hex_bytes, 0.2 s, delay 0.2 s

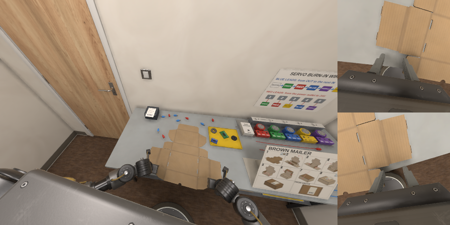R 276 791 175, 9 94 33, 97 -1 -23, 49. L -111 794 267, 7 94 34, 97 1 -23, 49. Base. Camera 1641, 0 71 70, 100 0 0

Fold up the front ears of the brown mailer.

7CE89C8958008008008B17CD7628958008008008C2800800800
